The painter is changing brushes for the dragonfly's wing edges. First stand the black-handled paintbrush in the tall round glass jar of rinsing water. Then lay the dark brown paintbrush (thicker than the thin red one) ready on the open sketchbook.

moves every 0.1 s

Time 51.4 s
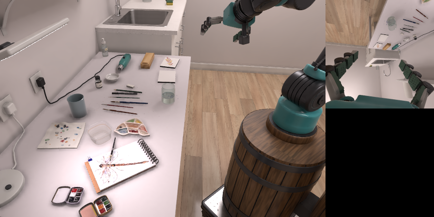C536 R550568449479568571403477492116

R500499500500500500460
R492504496498500500460
R480511490496499500460
R469518485494499501500
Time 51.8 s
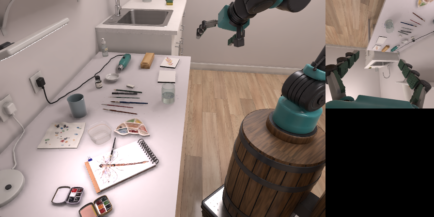C536 R546571447478569569403477493112

R462524483491498501460
R460527482490498501460
R460528482490498501460
R461529482490498501460
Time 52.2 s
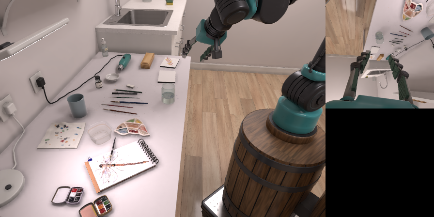C536 R526584439476579557403475494051

R461529482490498501462
R461529482491498501500
R462530483491498502500
R462530483490498502500
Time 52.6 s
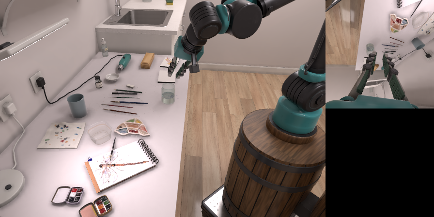C536 R509598432473585545404472495020

R462530483490498501500
R463530483490498501500
R463530483490498501500
R463530484490498501500
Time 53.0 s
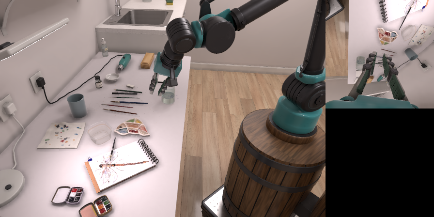C536 R494610426471590534404471497020

R463530484490498501500
R464531484491498502500
R464531484491498502500
R464532485490498501500
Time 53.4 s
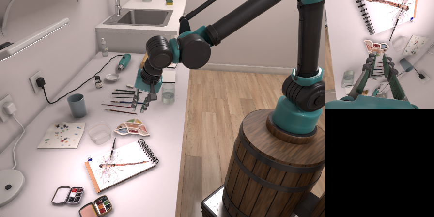C536 R475627418469593519405468499020

R465532486490498501500
R466533486491498501500
R468533487491498501500
R472531489491498501500
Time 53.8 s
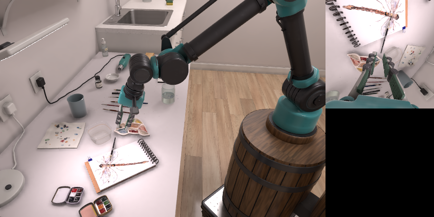C536 R459642412467594505405467501020

R479526493493499501500
R488517496496499501500
R496506498
hold
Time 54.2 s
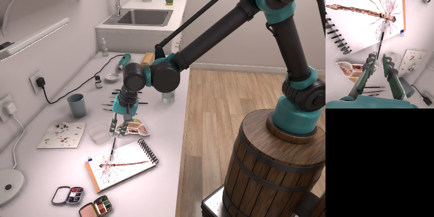C536 R454649411467594500406467501020

hold
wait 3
R502497501
R502496501
hold
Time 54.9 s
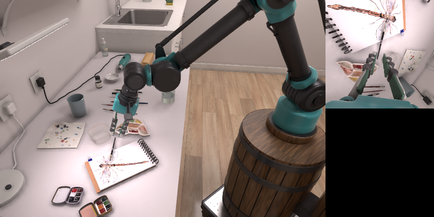C536 R455648411467594500406467501020

hold
hold
R498509499
R495519499
R494520499
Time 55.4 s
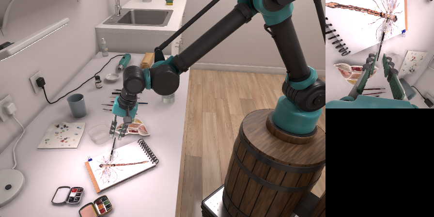C536 R453653411467594500406467501020

R494517500499500500500
R495514500
R497511500
R498508500
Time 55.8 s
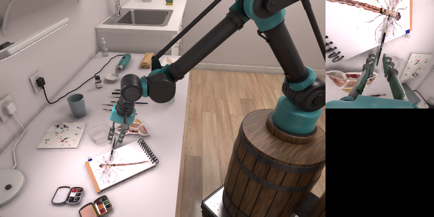C536 R451660411467594499406467501020

R498506500
hold
R501499500
hold
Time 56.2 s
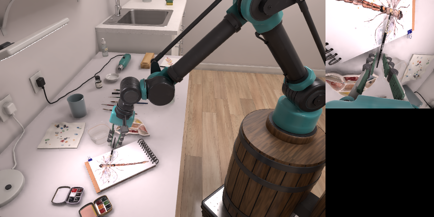C536 R450662411467594499406467501020

hold
R501498500500500501480
hold
R501498500500500500500
hold
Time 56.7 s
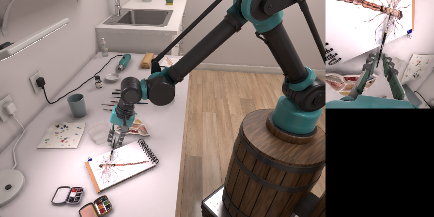C536 R450662411466594499406466501019

hold
hold
hold
hold
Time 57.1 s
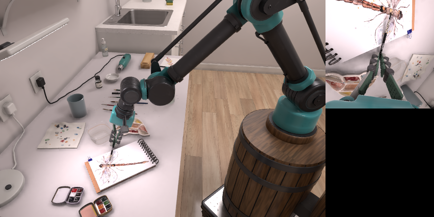C536 R450662411466594499406466501004

hold
hold
R506488503
R511477507501500500500
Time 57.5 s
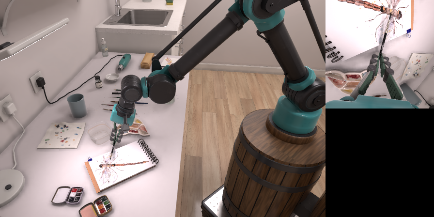C536 R452659412466594499406466501004

R517470515502500500500
R520467523505501500500
R523466530510501499500
R524468533514502498500
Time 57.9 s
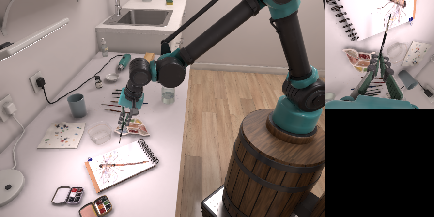C536 R459647420467594507406467499004

R523471535517502498500
R522474535519502497500
R521477533519503497500
R520479531519503498500
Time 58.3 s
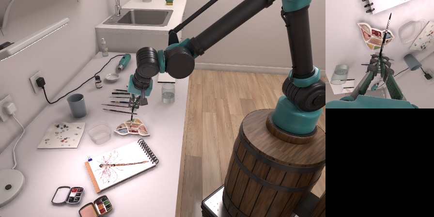C536 R470635437472590535404473494004

R519480531519502498500
R518481530519502497500
R518482530519503497500
R518483530520503497500
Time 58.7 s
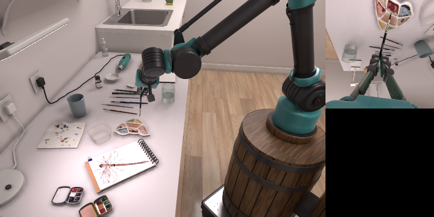C536 R478627450477578559403479490004

R518484530520503497500
R518484530519503498500
R519484530519502498500
R519485531519502497500
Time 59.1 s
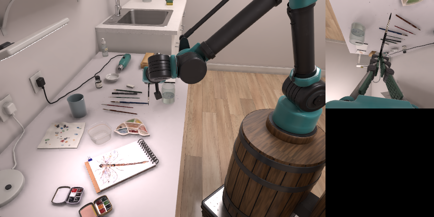C536 R486621463482559579402486488004

R519486532519503497500
R520486534519503497500
R522486536519503498500
R523487537519502498500
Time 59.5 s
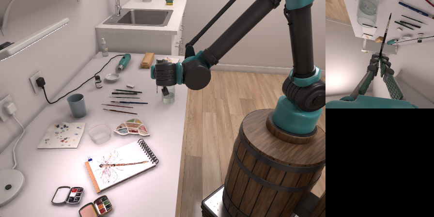C536 R494616476487539591401492489004

R524489540518502497500
R525492541517503497500
R523496536514502498500
R518500528510501499500
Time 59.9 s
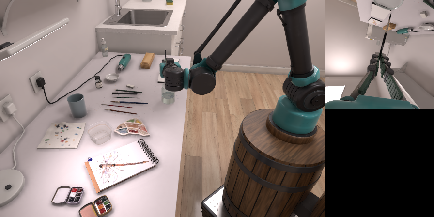C536 R505613495491515598400500491004

R511501516
hold
hold
hold
hold
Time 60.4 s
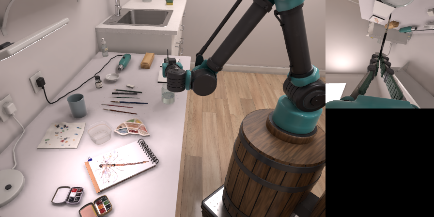C536 R506613497491513599400500491004

R501512499
R501525498
R501534498
R501538498500501500500
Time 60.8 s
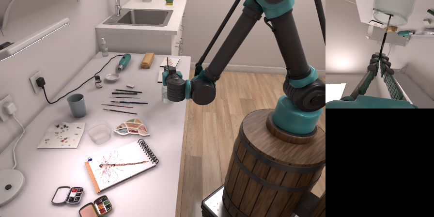C536 R507625496491512599400500491004

R501534499
R501527499
R502520499
R502515500
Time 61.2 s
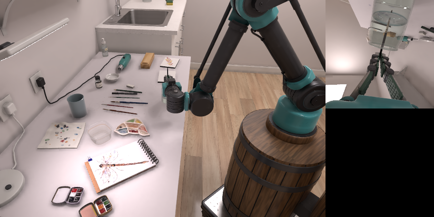C536 R506636496491512599400500491004

R501511500
R501508500
R501504500
hold
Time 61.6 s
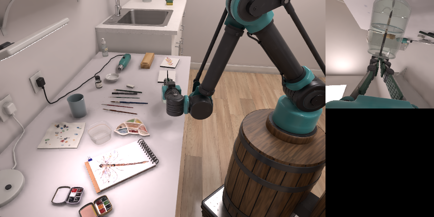C536 R506640496492512599400500492004

hold
R501498500500500500522
hold
hold
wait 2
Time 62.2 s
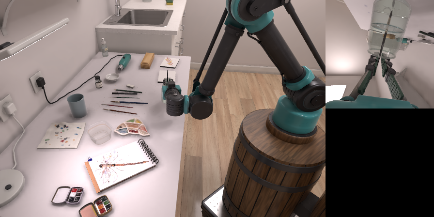C536 R506640496492512599400500492016

hold
hold
hold
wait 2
R501491491
